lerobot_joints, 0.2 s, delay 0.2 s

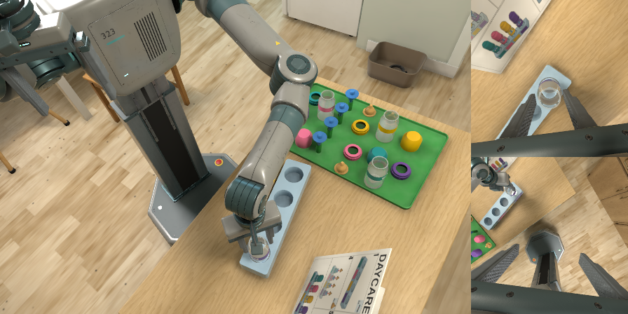R joints 135 49 -84 128 -42 100 -64, 339 -218 544, 0 1 -100, -50 -87 -1, 128. L joints 74 2 -83 69 73 -90 44, 653 -75 118, 0 0 -100, -37 -93 0, 58. Torso joints 856. Base. Camera 946 -227 998, -51 26 -82, 63 76 -14
{"right_j1.pos": 134.7, "right_j2.pos": 48.8, "right_j3.pos": -84.1, "right_j4.pos": 128.2, "right_j5.pos": -42.0, "right_j6.pos": 100.4, "right_j7.pos": -64.3, "right_grip.pos": 100, "left_j1.pos": 74.2, "left_j2.pos": 2.0, "left_j3.pos": -83.0, "left_j4.pos": 69.1, "left_j5.pos": 73.0, "left_j6.pos": -90.1, "left_j7.pos": 44.3, "left_grip.pos": 45, "t1.pos": 855.6, "forward.pos": 0.0, "left.pos": 0.0, "turn_left.pos": 0.0}

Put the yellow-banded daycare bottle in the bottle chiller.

{"right_j1.pos": 134.7, "right_j2.pos": 48.8, "right_j3.pos": -84.1, "right_j4.pos": 128.2, "right_j5.pos": -42.0, "right_j6.pos": 100.4, "right_j7.pos": -64.2, "right_grip.pos": 100, "left_j1.pos": 75.9, "left_j2.pos": 4.2, "left_j3.pos": -81.6, "left_j4.pos": 72.7, "left_j5.pos": 74.4, "left_j6.pos": -92.5, "left_j7.pos": 45.2, "left_grip.pos": 45, "t1.pos": 855.6, "forward.pos": 0.1, "left.pos": -0.1, "turn_left.pos": 0.0}
